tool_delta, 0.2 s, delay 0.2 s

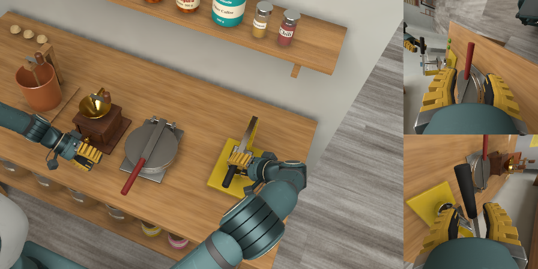R 173 1009 582, -59 64 49, -60 -76 26, 44. L -282 1082 624, 80 55 -24, -55 83 6, 48. Camera 1230, 5 82 57, 100 -6 0

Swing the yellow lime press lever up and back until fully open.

R499502531500500501478 L500500500500500500499
